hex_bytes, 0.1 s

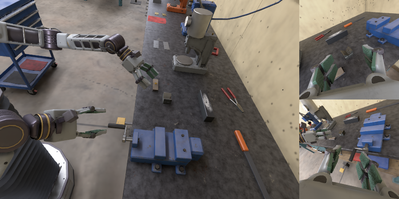R -113 449 299, 66 54 53, 14 59 -79, 55. L 69 491 589, 78 50 -38, -43 -3 -90, 82. Camera 599, 10 73 68, 99 -13 0

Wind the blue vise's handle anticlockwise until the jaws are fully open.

7C783887479F7E486981585F7F68918A078779F449
